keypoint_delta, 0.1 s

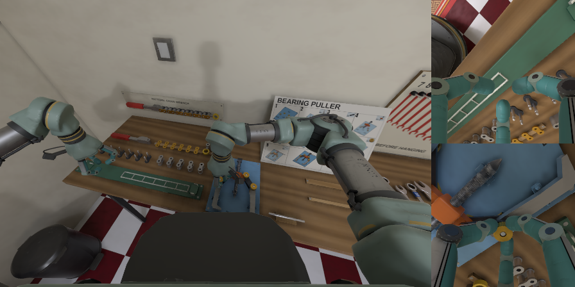R 19 514 290, 0 100 -1, -99 0 -13, 17, tips 0 -16 145, 15 4 145, -12 13 146. L -436 463 321, 0 100 0, -87 0 49, 24, tips 0 21 133, 17 -10 133, -17 -10 133. Base. Head 0 46. Camera 564, 0 73 69, 100 0 0

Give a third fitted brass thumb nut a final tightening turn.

R500499501506500501496500502t501523487i463503478m522464474 L500500500504500498496500502t500500500i500500500m500500500 B500500500
